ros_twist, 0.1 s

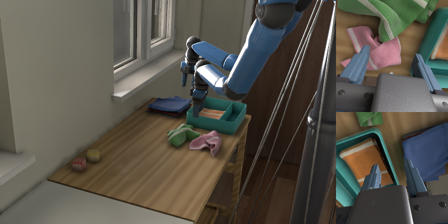R 577 -358 208, 7 -1 -100, 99 -7 7, 44. L 446 -179 158, 8 -13 -99, 9 -99 14, 77. Base. Camera -154 1469 875, 39 -84 -39, -90 -43 4

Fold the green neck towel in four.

right_twist: {linear: {x: 0.001, y: -0.001, z: -0.092}, angular: {x: 0.00, y: 0.00, z: 0.00}}
right_gripper: {position: 0.044}
left_twist: {linear: {x: 0.000, y: 0.001, z: -0.093}, angular: {x: 0.00, y: 0.00, z: 0.00}}
left_gripper: {position: 0.077}
cmd_vel: {linear: {x: 0.000, y: 0.000}, angular: {z: 0.00}}
